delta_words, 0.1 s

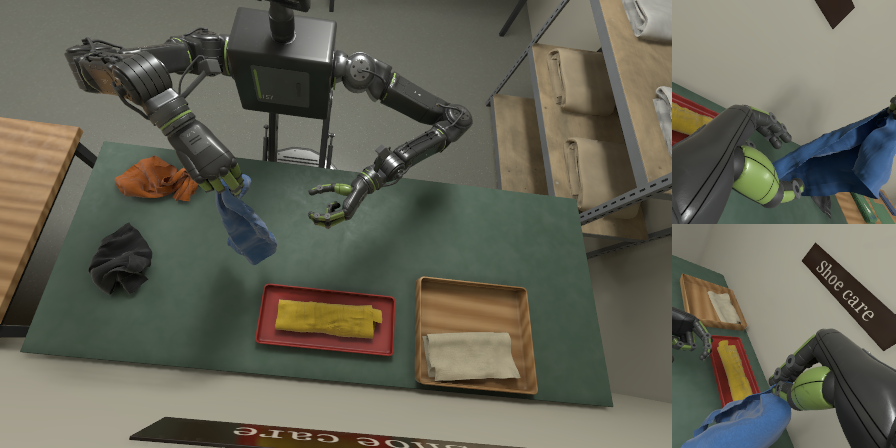R -149 576 279, 21 95 -21, 65 -30 -70, 0, tips 15 42 125, 23 47 125, 6 50 126, -10 43 56, -22 42 51. L 5 732 312, -99 12 -3, -3 0 100, 47, tips 15 -16 124, 23 -78 125, 6 -78 125, -10 -40 66, -22 -39 60. Base. Camera 1005, 8 94 33, 100 -8 0

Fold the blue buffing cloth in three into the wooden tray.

R right 1 near 2 ccw 7t506540476i494483491m497479486r500500500l500500500 L left 8 up 5 away 2 tipleft 1 close 1t500500500i501500500m500501500r500500500l500500500 B500500500
